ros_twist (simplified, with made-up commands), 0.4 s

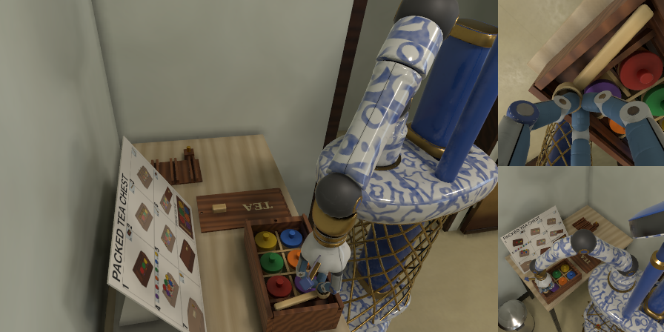R 390 278 117, -6 -2 -100, 10 -99 2, 1, tips 0 -10 146, 8 4 146, -7 3 146. Base. Camera 731 631 759, -34 -72 -60, -92 39 5

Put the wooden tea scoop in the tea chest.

twist: {linear: {x: -0.010, y: 0.004, z: -0.017}, angular: {x: -0.01, y: -0.01, z: -0.26}}
gripper: {position: 0.000}
thumb: {thumb_x: 0.000, thumb_y: 0.000, thumb_z: 0.000}
index: {index_x: 0.000, index_y: 0.000, index_z: 0.000}
middle: {middle_x: 0.000, middle_y: 0.000, middle_z: 0.000}
cmd_vel: {linear: {x: 0.000, y: 0.000}, angular: {z: 0.000}}
